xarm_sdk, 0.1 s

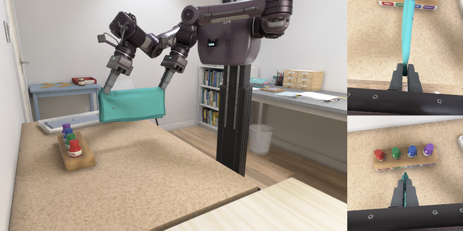R 730 -118 206, 46 -20 -86, -41 -91 0, 3. L 535 -32 205, 46 -20 -87, -40 -92 0, 9. Base. Camera 1227 541 335, -77 -58 -27, -60 80 0
right.set_servo_cartesian([730.0, -118.4, 205.9, -179.9, -30.1, -24.0])
right.set_gripper_position(22)
left.set_servo_cartesian([534.8, -32.2, 205.2, 179.8, -30.0, -23.7])
left.set_gripper_position(66)
base.move(0.0, 0.0, 0.0)

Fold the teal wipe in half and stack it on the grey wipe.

right.set_servo_cartesian([730.3, -116.5, 205.9, -180.1, -30.2, -23.9])
right.set_gripper_position(43)
left.set_servo_cartesian([535.0, -30.2, 205.1, 179.7, -30.0, -23.6])
left.set_gripper_position(39)
base.move(-1.2, -10.2, 0.1)
